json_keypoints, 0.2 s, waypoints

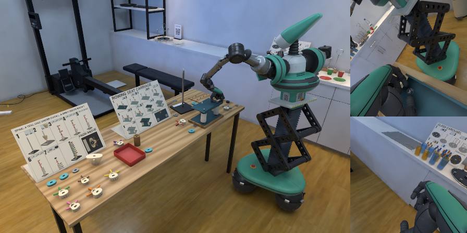R 546 -363 169, 27 22 -94, 64 -77 1, 34, tips 16 13 110, 15 80 110, 6 44 74, -10 40 66, -21 39 60. L 288 429 120, 0 0 -100, 24 97 0, 12, tips 17 -28 106, 18 -66 107, 7 -43 73, -10 -40 65, -21 -39 59. Base. Camera -1009 1512 940, 76 -43 -49, -49 -87 1
{"right": {"points": [514.1, -388.6, 281.9, 529.3, -341.9, 169.1, 563.7, -383.4, 169.4], "thumb": [15.5, 12.9, 109.7], "index": [15.2, 80.0, 110.3], "middle": [6.1, 43.8, 74.4], "ring": [-10.0, 40.0, 65.9], "little": [-21.0, 39.3, 59.6]}, "left": {"points": [287.2, 429.4, 240.3, 291.6, 444.4, 120.2, 284.0, 413.3, 120.3], "thumb": [17.0, -27.7, 105.9], "index": [17.6, -66.4, 107.1], "middle": [6.5, -43.1, 73.5], "ring": [-9.6, -40.2, 65.3], "little": [-21.4, -39.1, 59.2]}, "base": [0.0, 0.0, 0.000]}

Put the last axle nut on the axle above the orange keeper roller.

{"right": {"points": [514.2, -388.7, 281.8, 529.3, -341.9, 169.1, 563.7, -383.5, 169.4], "thumb": [15.6, 13.0, 109.7], "index": [15.2, 79.9, 110.2], "middle": [6.3, 43.7, 74.8], "ring": [-10.0, 40.1, 65.2], "little": [-21.5, 39.3, 58.9]}, "left": {"points": [287.4, 429.4, 245.9, 291.7, 444.5, 125.9, 284.1, 413.3, 126.0], "thumb": [17.0, -28.2, 105.5], "index": [17.6, -66.8, 107.0], "middle": [6.5, -43.2, 73.5], "ring": [-9.6, -40.2, 66.1], "little": [-21.0, -39.2, 58.6]}}
